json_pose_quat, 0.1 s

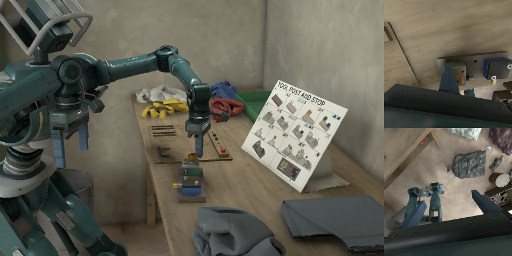R 290 -331 1058, 0 0 -100, 0 -100 0, 110. L 490 160 890, 0 0 -100, -6 -100 0, 0. Base. Camera 857 -1369 1519, -24 92 -32, 97 25 0
{"right": {"position": [0.290, -0.331, 1.058], "rotation": [0.000, -1.000, 0.000, 0.000], "gripper": 0.110}, "left": {"position": [0.490, 0.160, 0.890], "rotation": [0.002, -1.000, 0.029, 0.001], "gripper": 0.000}, "base": [0.000, 0.000, 0.000]}

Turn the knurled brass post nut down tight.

{"right": {"position": [0.290, -0.331, 1.059]}, "left": {"position": [0.471, 0.165, 0.891], "rotation": [0.001, -1.000, 0.029, -0.001]}}
